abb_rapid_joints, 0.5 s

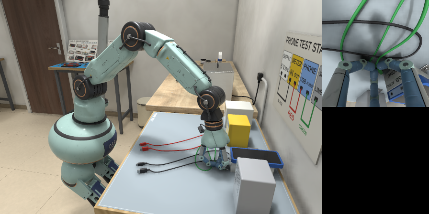R joints 20 37 82 2 41 -26, 560 -222 2, 15 -9 -98, 99 9 14, 5, tips 0 -9 132, 11 6 133, -10 2 132. Torso joints 214. Base. Camera 510 -870 489, -21 90 -38, 97 22 -2
MoveAbsJ [20.2,37.4,81.8,2.2,41.4,-26.0], vmax, fine, tool0;
g_MoveTo 5.0;
Set_thumb [0.0,-9.3,131.5];
Set_index [10.6,6.0,133.4];
Set_middle [-9.8,2.0,131.9];
Set_torso [214.0];
Set_base [0.0,0.0,0.0];

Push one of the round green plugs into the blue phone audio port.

MoveAbsJ [20.3,35.4,81.4,2.2,43.7,-26.0], vmax, fine, tool0;
g_MoveTo 0.0;
Set_thumb [0.0,-7.2,130.1];
Set_index [3.4,2.2,128.9];
Set_middle [-3.3,2.4,128.5];
